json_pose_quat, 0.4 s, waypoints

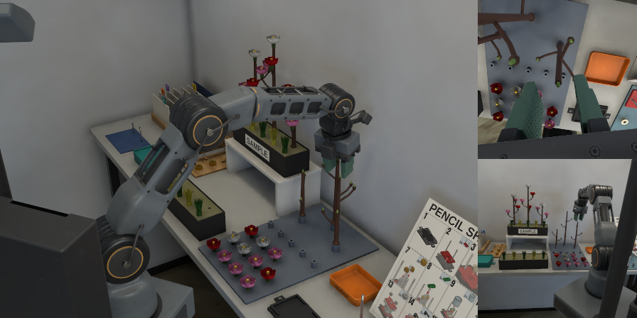R 517 -344 1062, 16 -5 -99, -28 -96 0, 36. Camera -777 -683 1816, 79 37 -48, 41 -91 -3
{"arm": {"position": [0.517, -0.344, 1.062], "rotation": [0.013, 0.986, -0.142, 0.084], "gripper": 0.036}}

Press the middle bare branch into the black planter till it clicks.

{"arm": {"position": [0.517, -0.346, 1.052], "rotation": [0.015, 0.986, -0.142, 0.085]}}
